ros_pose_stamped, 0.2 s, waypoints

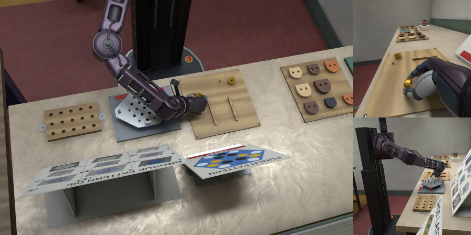R 452 -22 829, -61 33 -72, 47 88 0, 11, tips 12 21 104, 16 54 106, 5 36 57, -8 34 51, -17 33 46. Base. Camera 964 -362 1908, -38 20 -90, 29 95 9
pose: {position: {x: 0.4522, y: -0.0223, z: 0.8290}, orientation: {x: -0.225, y: -0.899, z: -0.093, w: 0.364}}
gripper: {position: 0.0113}
thumb: {thumb_x: 0.0123, thumb_y: 0.0212, thumb_z: 0.1044}
index: {index_x: 0.0156, index_y: 0.0538, index_z: 0.1057}
middle: {middle_x: 0.0053, middle_y: 0.0363, middle_z: 0.0569}
ring: {ring_x: -0.0081, ring_y: 0.0336, ring_z: 0.0513}
little: {little_x: -0.0173, little_y: 0.0331, little_z: 0.0464}
base: {forward: 0.0000, left: 0.0000, turn_left: 0.000}

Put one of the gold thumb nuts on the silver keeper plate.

pose: {position: {x: 0.4517, y: -0.0232, z: 0.8346}, orientation: {x: -0.225, y: -0.925, z: -0.077, w: 0.296}}
gripper: {position: 0.0000}
thumb: {thumb_x: 0.0149, thumb_y: 0.0408, thumb_z: 0.0986}
index: {index_x: 0.0164, index_y: 0.0346, index_z: 0.0986}
middle: {middle_x: 0.0053, middle_y: 0.0363, middle_z: 0.0542}
ring: {ring_x: -0.0081, ring_y: 0.0337, ring_z: 0.0497}
little: {little_x: -0.0173, little_y: 0.0331, little_z: 0.0452}
base: {forward: 0.0001, left: 0.0001, turn_left: 0.000}
